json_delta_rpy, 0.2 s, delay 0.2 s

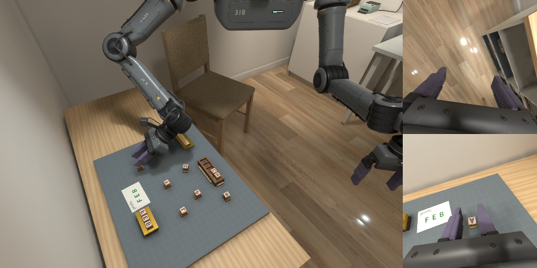R 447 -448 75, 30 -75 -59, -93 -37 0, 32. L 593 287 134, 8 -10 -99, -13 -99 9, 94. Base. Camera 972 -207 710, -71 -1 -70, 0 100 -2

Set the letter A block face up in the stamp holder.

{"right": {"position": {"x": 0.8, "y": 0.6, "z": -14.9}}}
